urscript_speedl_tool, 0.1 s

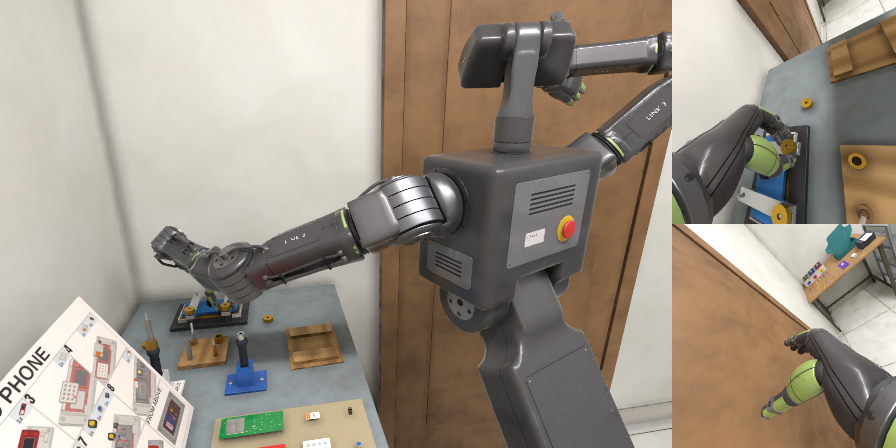R 547 -8 1074, 7 14 99, 97 20 -10, 96, tips 15 -12 123, 21 106 124, 4 106 125, -13 107 122, -28 104 102. L -303 517 917, 0 100 1, -78 1 -62, 19, tips 16 -29 124, 24 -63 125, 6 -62 124, -10 -43 56, -22 -42 51. Base. Camera 578, -1 32 95, 100 2 0

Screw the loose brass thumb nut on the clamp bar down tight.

speedl(in_tool([0.000, -0.004, 0.002, 0.00, 0.00, 0.00]), a=5) # right
rq_move(0) # right
set_thumb([0.000, 0.000, 0.000]) # right
set_index([0.000, 0.000, 0.000]) # right
set_middle([0.000, 0.000, 0.000]) # right
set_ring([0.000, 0.000, 0.000]) # right
set_little([0.000, 0.000, 0.000]) # right
speedl(in_tool([0.000, 0.003, -0.004, 0.00, 0.03, 0.43]), a=5) # left
rq_move(245) # left
set_thumb([0.000, 0.000, 0.000]) # left
set_index([0.000, 0.000, 0.000]) # left
set_middle([0.000, 0.000, 0.000]) # left
set_ring([0.000, 0.000, 0.000]) # left
set_little([0.000, 0.000, 0.000]) # left
set_base([0.000, 0.000, 0.00])
